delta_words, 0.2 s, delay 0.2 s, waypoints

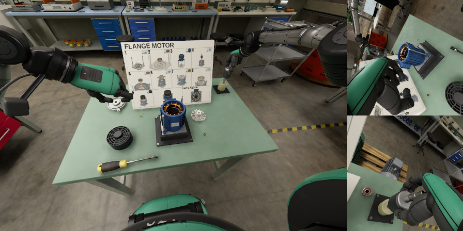R 330 342 637, -2 100 0, 10 0 99, 38, tips 15 20 124, 25 73 125, 6 73 125, -10 42 56, -22 42 51. L -173 263 276, -3 93 37, -100 0 -7, 12, tips 17 -28 106, 18 -66 108, 7 -44 74, -10 -40 66, -21 -39 60. Base. Head -9 42. Camera 481, 2 77 64, 100 -2 0

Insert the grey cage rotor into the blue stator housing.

R up 12 near 1 tipaway 0 close 15t504540485i497478494m499479492r500500500l500500500 L left 1 near 1 tipaway 0t500501501i500499500m500501499l501500499 B499500500 E503497
